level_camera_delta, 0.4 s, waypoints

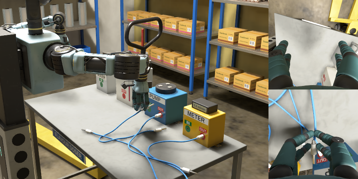R 23 655 1545, -2 100 -2, -30 1 95, 0, tips 18 -5 130, 19 8 131, -19 14 131, -19 -13 131. L -423 540 2033, 0 100 0, 64 0 77, 112, tips 19 66 131, 19 -66 131, -19 -66 131, -19 66 131. Base. Camera 1568, 0 34 94, 100 1 0

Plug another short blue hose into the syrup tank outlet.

R429501597502472498500t500502499i500496498m500496499r500504499 L500500500 B500500500
